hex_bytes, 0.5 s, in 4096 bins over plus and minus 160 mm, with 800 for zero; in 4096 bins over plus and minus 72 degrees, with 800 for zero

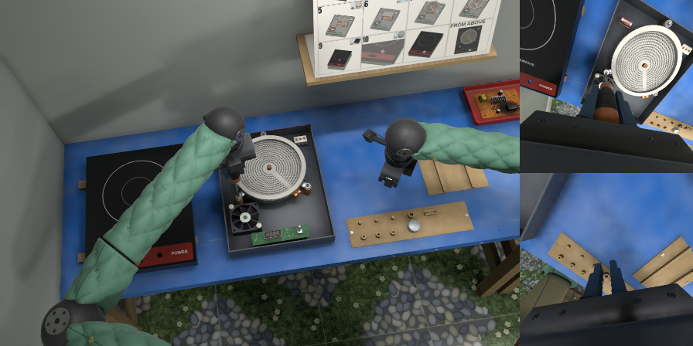R 276 1297 647, 0 100 0, 45 0 89, 14. L -122 1214 639, 0 100 1, 95 0 32, 29. Base. Camera 1415, -4 89 46, 100 5 0

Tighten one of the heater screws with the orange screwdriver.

800800800800800800DF78098008027F87FCE99FFF800800800
